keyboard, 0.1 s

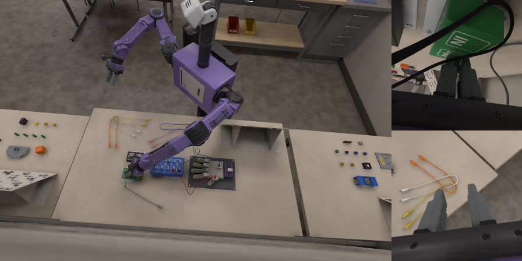R -478 902 809, -40 70 -59, -82 1 57, 34. L -335 1100 290, -69 71 -14, 20 0 -98, 10. Base. Camera 1960, 5 88 47, 100 -6 0

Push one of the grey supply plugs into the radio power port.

L> r1 x10
